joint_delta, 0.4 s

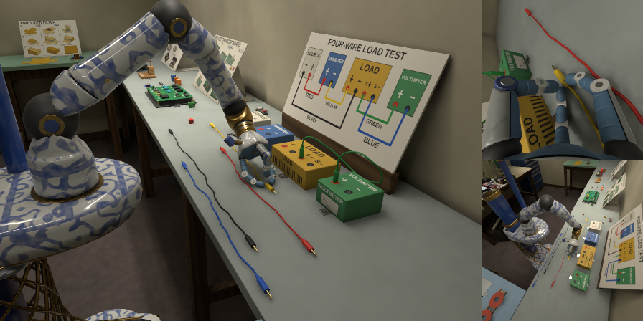R joints 0 50 16 99 -70 73 -32, 538 -106 16, 2 -80 -60, -2 60 -80, 13, tips 0 -15 128, 14 5 146, -14 5 146. Torso joints 513. Base. Camera 137 -855 474, 36 83 -43, 92 -40 0

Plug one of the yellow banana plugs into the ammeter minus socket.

R500506498500498496503489t500482507i490497487m510497487 B500500500
